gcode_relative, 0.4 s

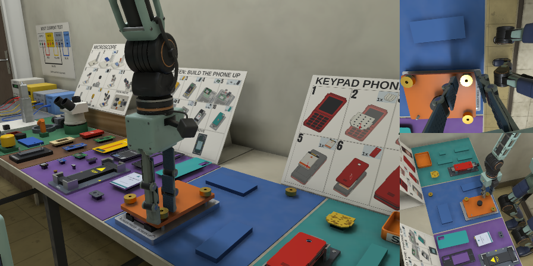R 376 -22 63, 0 0 -100, -97 -23 0, 39. Base. Camera 11 -464 366, 71 65 -27, 67 -74 -3

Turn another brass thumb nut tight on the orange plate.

G91 G1 X0.0 Y0.0 Z0.0 A0.0 B-0.1 C48.3 S39.3
